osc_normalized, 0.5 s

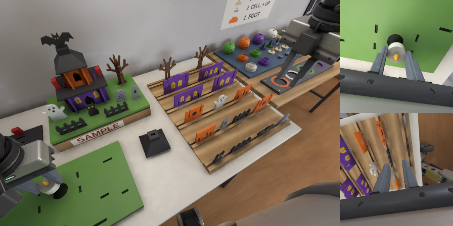R 330 -399 197, 0 0 -100, -98 -21 0, 24. L 296 217 61, 0 0 -100, -21 98 0, 35. Base. Head -17 50. Camera 113 -23 438, 61 -19 -77, -29 -96 0

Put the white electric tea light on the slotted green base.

[0.000, 0.000, 0.000, 0.000, 0.000, 0.000, 0.56, -0.040, -0.032, -0.070, 0.000, 0.000, 0.000, 0.43, 0.000, 0.000, 0.000, 0.000, 0.000]
